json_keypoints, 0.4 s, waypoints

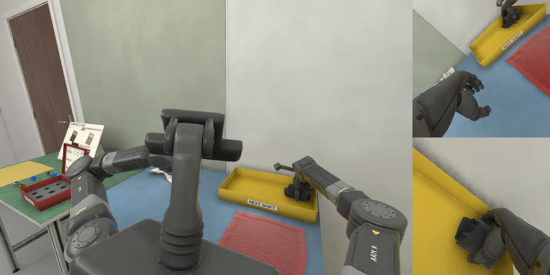R 793 -152 24, 12 0 -99, 99 0 12, 86, tips 15 -6 124, 21 96 126, 4 94 125, -13 95 122, -28 97 106. L 420 202 131, 0 0 -100, -100 9 0, 44, tips 15 -17 124, 21 -76 125, 4 -77 125, -13 -77 122, -27 -79 110. Base. Camera -96 -151 523, 85 45 -27, 46 -89 -3
{"right": {"points": [778.7, -152.6, 142.7, 740.3, -152.5, 17.2, 845.5, -152.1, 29.8], "thumb": [15.5, -5.7, 123.7], "index": [21.2, 96.0, 125.7], "middle": [3.8, 94.4, 125.4], "ring": [-13.3, 94.9, 122.1], "little": [-28.3, 97.3, 106.0]}, "left": {"points": [420.2, 201.9, 250.5, 387.9, 205.3, 130.6, 452.0, 199.5, 130.5], "thumb": [14.9, -17.0, 124.5], "index": [20.5, -76.0, 125.1], "middle": [3.9, -76.7, 125.2], "ring": [-12.6, -76.7, 121.8], "little": [-27.4, -79.0, 109.6]}, "base": [0.0, 0.0, 0.000]}

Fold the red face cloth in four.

{"right": {"points": [778.0, -152.7, 143.5, 740.4, -152.6, 18.1, 844.1, -152.2, 30.5], "thumb": [15.0, -3.7, 124.0], "index": [21.2, 95.8, 125.3], "middle": [3.8, 96.3, 125.1], "ring": [-12.4, 96.9, 121.6], "little": [-28.2, 97.6, 106.1]}, "left": {"points": [420.1, 202.0, 250.5, 388.2, 205.4, 130.6, 451.7, 199.7, 130.5], "thumb": [15.2, -17.2, 123.8], "middle": [3.9, -76.3, 125.2], "ring": [-12.6, -76.9, 121.8], "little": [-27.4, -79.2, 109.6]}, "base": [-0.1, 0.1, 0.000]}
